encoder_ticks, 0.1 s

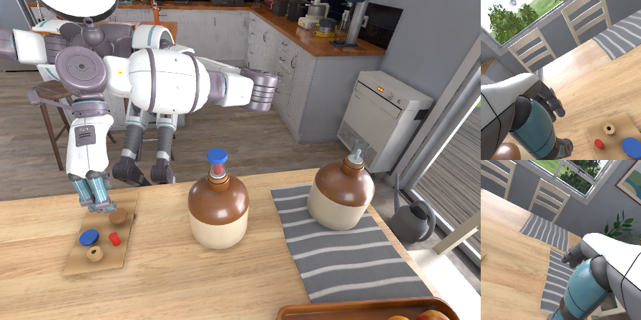R joints 152 49 -76 114 85 -98 64, 670 -152 415, 0 0 -100, 100 0 0, 119, tips 21 -14 152, 30 130 154, 6 130 155. L joints 127 57 -74 116 61 -97 75, 752 266 208, 0 0 -100, -93 -37 0, 43, tips 21 -26 153, 30 -90 154, 6 -90 154. Torso joints 267. Base. Camera 1079 571 604, -77 -2 -64, -5 100 4
3777,2605,1180,3344,3013,939,2772,119,21,-14,152,30,130,154,6,130,155,3489,2695,1211,3365,2737,947,2899,43,21,-26,153,30,-90,154,6,-90,154,267,0,0,2048

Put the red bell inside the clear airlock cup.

3776,2606,1180,3345,3013,939,2773,119,21,-14,152,30,130,154,6,130,155,3453,2676,1174,3374,2690,975,2947,43,21,-26,153,30,-90,154,6,-91,154,268,0,0,2048
